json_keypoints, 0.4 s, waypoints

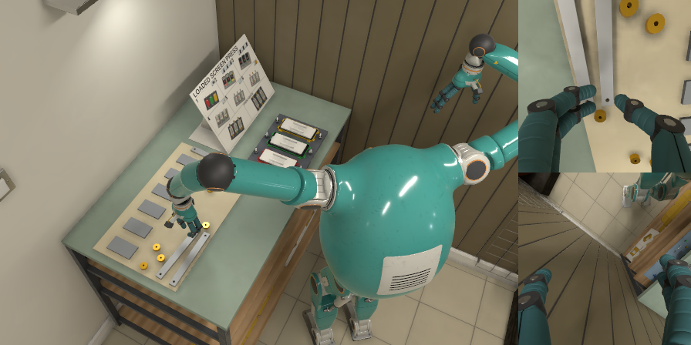R 267 -350 1153, 0 0 -100, 0 100 0, 126, tips 0 -75 146, 12 74 147, -12 74 147. L 157 603 889, 0 0 -100, 78 62 0, 21, tips 0 20 145, 12 -18 146, -12 -18 147. Base. Camera -711 571 2262, 60 -15 -79, -23 -97 0
{"right": {"points": [267.3, -350.0, 1272.9, 267.3, -423.1, 1152.9, 267.3, -277.0, 1152.8], "thumb": [0.0, -74.9, 145.6], "index": [11.5, 73.6, 146.7], "middle": [-11.5, 73.6, 146.7]}, "left": {"points": [157.7, 603.4, 1009.0, 173.5, 616.2, 888.9, 141.2, 590.4, 889.0], "thumb": [0.0, 20.4, 145.3], "index": [11.5, -17.9, 146.2], "middle": [-11.5, -18.0, 146.5]}, "base": [0.0, 0.0, 0.000]}

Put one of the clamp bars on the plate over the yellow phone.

{"right": {"points": [267.3, -350.0, 1273.0, 267.3, -423.1, 1153.1, 267.3, -277.0, 1153.0]}, "left": {"points": [97.5, 675.8, 986.3, 114.6, 691.4, 866.1, 80.5, 658.4, 866.4], "thumb": [0.0, 23.0, 145.2], "index": [11.5, -21.9, 146.3], "middle": [-11.5, -21.7, 146.6]}}
